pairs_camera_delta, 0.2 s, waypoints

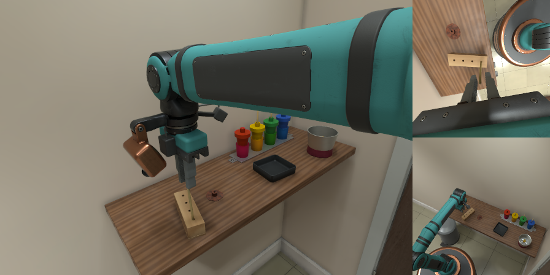R -42 90 531, 6 90 42, 59 31 -75, 19. Base. Camera 458, -6 -90 -42

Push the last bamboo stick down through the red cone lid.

position x=+0 y=+1 z=+0 rotation rx=-0.1 ry=-0.4 rz=-0.2 grip=-19 | base forward=+0 left=+0 turn_left=+0.0
